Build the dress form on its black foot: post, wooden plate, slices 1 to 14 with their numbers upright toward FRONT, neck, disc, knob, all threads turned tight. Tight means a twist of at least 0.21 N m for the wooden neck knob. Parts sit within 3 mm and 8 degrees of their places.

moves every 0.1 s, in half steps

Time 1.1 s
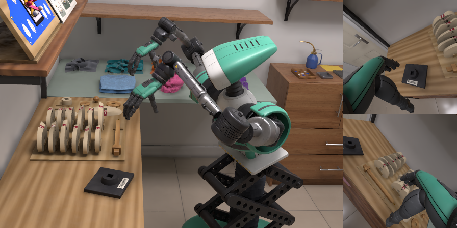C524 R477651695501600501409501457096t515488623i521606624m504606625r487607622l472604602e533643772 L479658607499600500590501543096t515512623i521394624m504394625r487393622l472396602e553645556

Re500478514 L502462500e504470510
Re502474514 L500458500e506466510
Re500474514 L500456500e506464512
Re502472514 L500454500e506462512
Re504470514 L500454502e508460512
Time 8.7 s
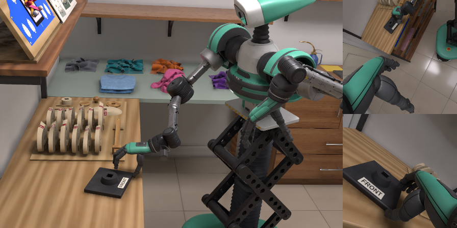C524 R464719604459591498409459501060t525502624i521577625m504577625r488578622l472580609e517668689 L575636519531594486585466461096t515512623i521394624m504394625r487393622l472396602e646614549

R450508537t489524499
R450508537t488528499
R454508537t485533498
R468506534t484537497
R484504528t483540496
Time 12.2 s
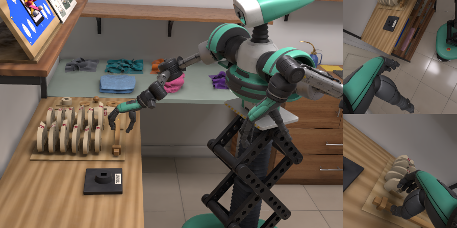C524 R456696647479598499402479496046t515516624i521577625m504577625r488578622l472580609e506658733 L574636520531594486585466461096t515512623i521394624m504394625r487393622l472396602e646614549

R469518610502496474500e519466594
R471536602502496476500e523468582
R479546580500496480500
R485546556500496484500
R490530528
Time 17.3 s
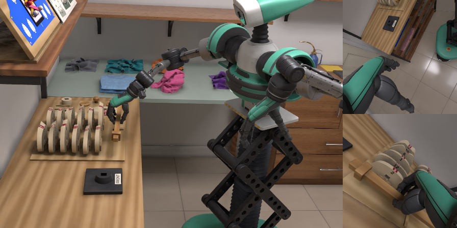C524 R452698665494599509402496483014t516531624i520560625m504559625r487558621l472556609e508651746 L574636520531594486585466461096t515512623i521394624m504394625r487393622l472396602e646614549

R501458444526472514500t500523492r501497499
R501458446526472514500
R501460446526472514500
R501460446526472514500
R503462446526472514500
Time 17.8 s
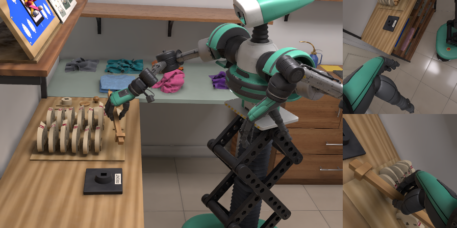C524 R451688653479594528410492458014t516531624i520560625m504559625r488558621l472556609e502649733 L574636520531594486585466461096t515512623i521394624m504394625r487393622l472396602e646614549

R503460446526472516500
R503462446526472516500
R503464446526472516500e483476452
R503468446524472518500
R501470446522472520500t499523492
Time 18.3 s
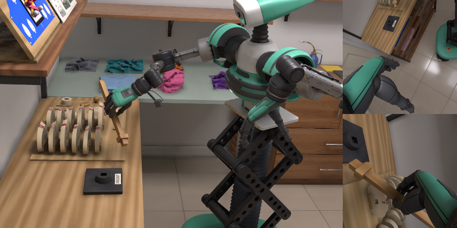C524 R450678639458581541424493435014t516531624i520560625m504559625r488558621l472556609e498645720 L574636520531594486585466461096t515512623i521394624m504394625r487393622l472396602e646614549

R503476446522472520500
R503480448520472522500
R503486448518472522500
R501490450516472524500
R501496448514470526500
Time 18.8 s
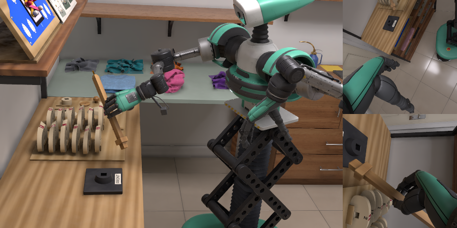C524 R450673626435564540443494418014t516531624i520560625m504559625r488558621l472556609e496642711 L574636520531594486585466461096t515512623i521394624m504394625r487393622l472396602e646614549

R501500450512470528500
R503504450510472528500
R501508452510472528500e500496484
R501510454510472528500
R501512454508472528500
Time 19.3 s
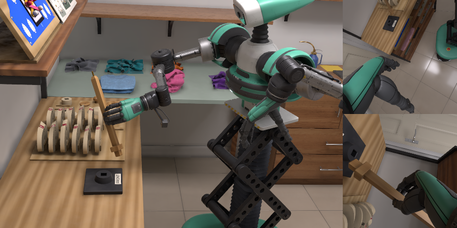C524 R449674613413542527467492406014t516531624i520560625m504559625r488558621l472556609e497642707 L574636520531594486585466461096t515512623i521394624m504394625r487393622l472396602e646614549

R499512454508472530500t498523492
R499512454508470530500
R499512454508470530500
R499514454508472528500
R499512454508472528500
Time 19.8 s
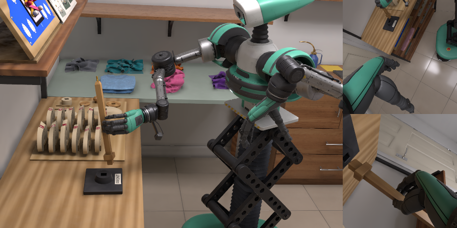C524 R448676601402517506492494400014t516530624i520560625m504559625r488558621l472556609e498644703 L574636520531594486585466461096t515512623i521394624m504394625r487393622l472396602e646614549

R497512456506472526500
R498510464506476522500
R498508474504484518500
R500502486502490512500e500494490
R500500494e498494494
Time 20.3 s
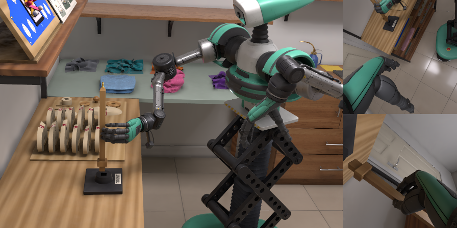C524 R448678592401500490510499401014t516530624i520560625m504559625r488558621l472556609e499645699 L573636520531594486585466461096t515512623i521394624m504394625r487393622l472396602e646614549

hold
hold
hold
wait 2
R502498500502500500500
hold
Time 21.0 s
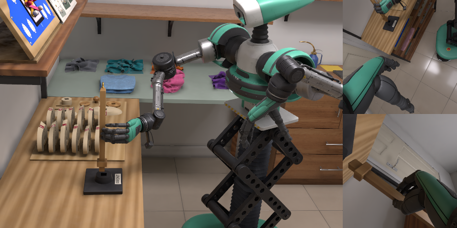C524 R448678592401499489511500401014t516530624i520560625m504559625r488558621l472556609e499644699 L574636520531594486585466461096t515512623i521394624m504394625r487393622l472396602e646614549

hold
hold
R502506500504500500500
R504512498510500500500
R506518496514500500500
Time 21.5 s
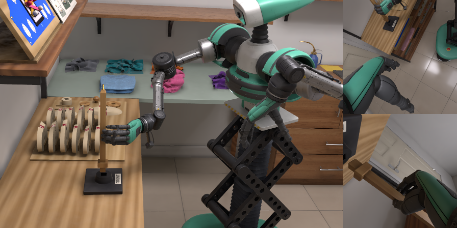C524 R448679591401500489511504401014t516530624i520560625m504559625r488558621l472556609e499644699 L573636520531594486585466461096t515512623i521394624m504394625r487393622l472396602e646614549

R504520496514500500500
R504522498
R502522500504500500500
R500524500t497522492
R500522500
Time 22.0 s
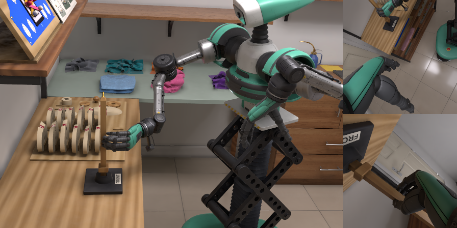C524 R449685591401501489511510401014t515530624i520560625m504559625r488558622l472556609e500645697 L574636520531594486585466461096t515512623i521394624m504394625r487393622l472396602e646614549

R502522500
R500518502
R500512502
hold
R500500500
hold
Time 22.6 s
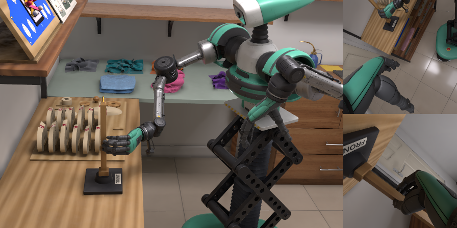C524 R449689591401501489511510401014t515530624i520560625m504559625r488558622l472556609e501648696 L574636520531594486585466461096t515512623i521394624m504394625r487393622l472396602e646614549

hold
Rt499511497i500494498m500496498r500499499
Rt501500500i500499500m500499500r500499500
Rt500499500i500501500m500501500r500501500l500501500
Rt499499500i500502500m500502500r500502500l500502500
Rt499499500i500502500m500503500r500503500l500503500
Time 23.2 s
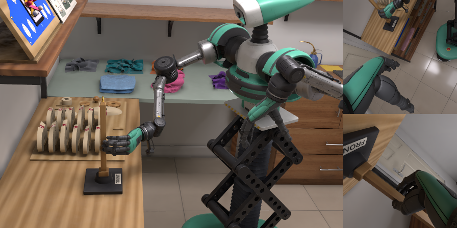C524 R449689591401501489511510401019t516528625i520562625m504561625r488560621l472557609e501648696 L574636520531594486585466461096t515512623i521394624m504394625r487393622l472396602e646614549

Rt499498500i500503500m500503500r500503500l500504500
Rt500493500i500508500m500509500r500511500l501509500
Rt500489500i500513500m500514500r500511500l500518500
Ri500512500m500513500r500511500l500514500
Rr500509500l500512500
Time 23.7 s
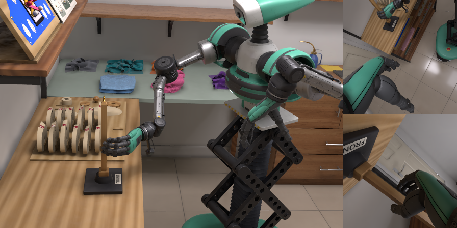C524 R449688591401501489511510401043t515518625i520576625m504576626r488573622l472575610e501648696 L574636520531594486585466461096t515512623i521394624m504394625r487393622l472396602e646614549

hold
Rr500503500
hold
hold
R510498502498500500500
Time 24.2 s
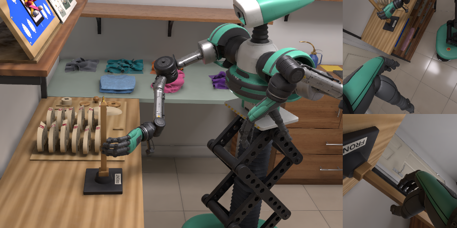C524 R449688591401501489511510401046t515516625i520577625m504578626r488578622l473579610e501648696 L574636520531594486585466461096t515512623i521394624m504394625r487393622l472396602e646614549

R530498506496500500500
R552498509492500500500e500506510
R570496511488500500500e502510512
R570494511488500500500e504512510
R560496509490500500500e504516508
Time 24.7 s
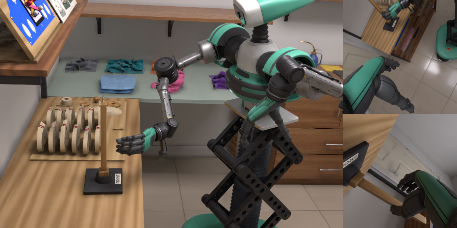C524 R463688593401500489511502401046t515516625i520577625m504578626r488578622l473579610e501650699 L574636520531594486585466461096t515512623i521394624m504394625r487393622l472396602e646614549

R538498507494502500500
R518500504
hold
hold
hold
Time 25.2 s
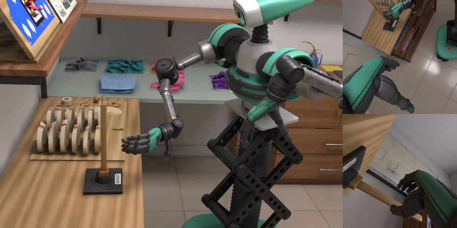C524 R466687594401500489511500401046t515516625i520577625m504578626r488578622l473579610e501651699 L574636520531594486585466461096t515512623i521394624m504394625r487393622l472396602e646614549

hold
hold
hold
hold
B499505502
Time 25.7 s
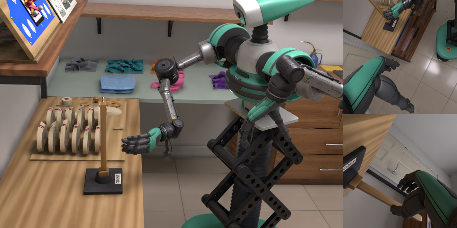C524 R466688594401500489511500401046t515516625i520577625m504578626r488578622l473579610e501651699 L574636520531594486585466461096t515512623i521394624m504394625r487393622l472396602e646614549

B497515505
B495527508
B493534510
B493536512
B493532511
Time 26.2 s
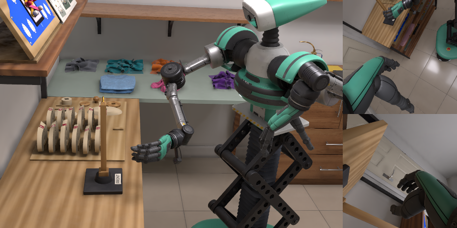C524 R478687577401499486514500401046t515516625i520577625m504578626r488578622l473579610e508651687 L588636507531594487587466463096t515512623i521394624m504394625r487393622l472396602e656614540

B496523507
hold
hold
hold
hold
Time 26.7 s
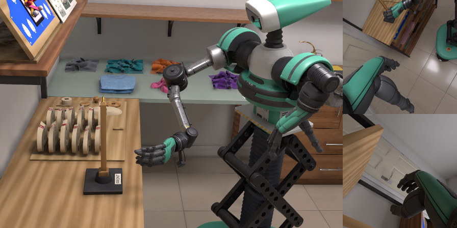C524 R480688575401500486514500401046t515516625i520577625m504578626r488578622l473579610e511651681 L590636505532594487587466464096t515512623i521394624m504394625r487393622l472396602e661614536

hold
hold
hold
hold
hold
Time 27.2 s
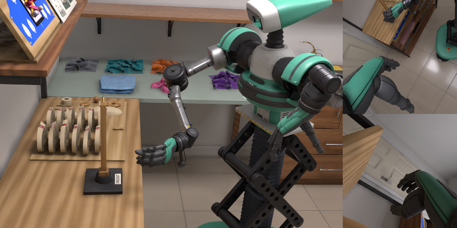C524 R480687574401500486514500401046t515516625i520577625m504578626r488578622l473579610e511651681 L591636504532594487587466464096t515512623i521394624m504394625r487393622l472396602e661614536

hold
hold
Rt500499500i500502501m500498499
Rt500492501i499509502m500486493r500493498l500498499
Rt500482501i497519501m501471476r501474485l503482496
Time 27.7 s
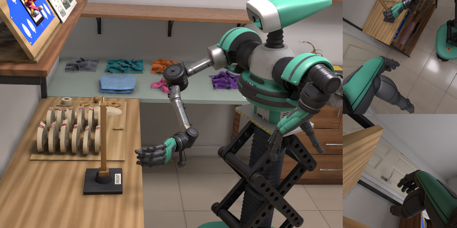C524 R481687574401500486514500401050t515512626i520584627m504568621r488573620l473577609e511651681 L591636504532594487587466464096t515512623i521394624m504394625r487393622l472396602e661614536

Rt500476499i495523498m502472462r502464465l506465481
Rt500480497i496517496m501482460r502473452l506463459
Rm501494478r501489462l502479459
Rm501497491l501495473
Rm500499495r500500494l500502490
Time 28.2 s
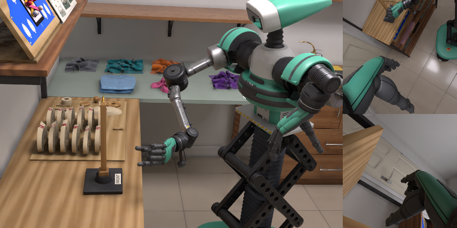C524 R480687574401500486514500401069t515488623i515601625m506543578r490540568l478538563e511651681 L591636504532594487587466464096t515512623i521394624m504394625r487393622l472396602e661614536

Rl500501496
Rr500500499l501501497
Rl501500498
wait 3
R492488516498506494500t500505501i499500500
R482474532496514488500t500507502i500498501
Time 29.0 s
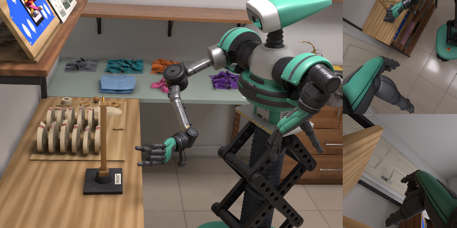C524 R480687575401501487513500401068t515489623i515601625m506543575r490540566l479539560e511651681 L590636504532594487587466464096t515512623i521394624m504394625r487393622l472396602e661614536

R471456552492522482500t500514503i500491502m500500498r500500498l500500498
R465446564492528478500t500503501i500499500m501500500r501500500l500500499
R459438575490530476500t500509501i500493501m500500498r500500499l500500499e483474546
R459438575490532476500t500496499i500504499m500500501r500500501l500500501e483470544
R457438575490532476500t500503500i500496501m500500499r500500499l501500500e485468542
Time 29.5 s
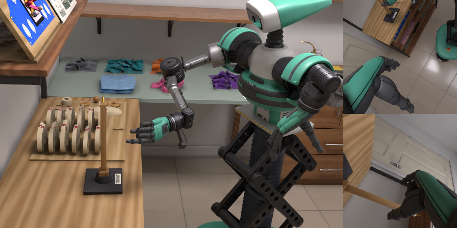C524 R471675591402519508490492401053t515500626i515594627m506543573r490540565l478539559e507646692 L590636504532594487587466464096t515512623i521394624m504394625r487393622l472396602e661614536

R457440575490532474500t500494499i500504499m500500501r500500501l500500501
R457438577490532474500i500503499
R457440577490532474500
R455438577492532474500
R455440577492534474500l501500500
